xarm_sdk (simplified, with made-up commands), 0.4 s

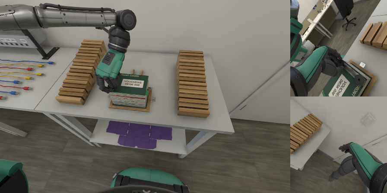R 403 -405 257, 1 1 -100, 100 0 1, 96, tips 15 -12 123, 21 106 124, 4 106 125, -13 107 122, -28 104 102. L 428 186 124, -1 0 -100, 89 -45 -1, 21, tips 17 -30 124, 25 -67 126, 6 -64 126, -10 -43 56, -22 -42 51. Base. Head 8 45. Camera 144 10 462, 59 10 -80, 14 -99 -2
right.set_servo_cartesian([403.5, -404.9, 257.0, 179.4, -0.7, 90.3])
right.set_gripper_position(850)
right.move_thumb(15.0, -12.1, 123.1)
right.move_index(21.1, 105.7, 124.2)
right.move_middle(4.0, 106.3, 125.3)
right.move_ring(-12.5, 106.7, 121.6)
right.move_little(-28.1, 104.4, 102.2)
left.set_servo_cartesian([427.9, 186.3, 123.7, -179.7, 0.5, 63.0])
left.set_gripper_position(182)
left.move_thumb(16.6, -30.0, 124.2)
left.move_index(24.6, -67.1, 125.6)
left.move_middle(6.3, -64.1, 125.5)
left.move_ring(-9.7, -42.8, 55.8)
left.move_little(-22.1, -42.1, 50.6)
base.move(0.0, 0.0, 0.0)
head.move(7.9, 45.0)

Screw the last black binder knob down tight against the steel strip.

right.set_servo_cartesian([403.9, -404.0, 257.6, 179.4, -0.7, 90.3])
right.move_thumb(14.9, -12.0, 123.1)
left.set_servo_cartesian([428.5, 187.0, 123.7, -179.7, 0.5, 71.1])
left.set_gripper_position(250)
left.move_thumb(15.5, -26.0, 124.2)
left.move_index(24.2, -68.5, 125.4)
left.move_middle(6.7, -68.1, 125.5)
left.move_ring(-9.8, -43.0, 55.8)
left.move_little(-21.6, -41.7, 50.8)
base.move(-0.1, 0.1, 0.0)
head.move(8.0, 44.9)
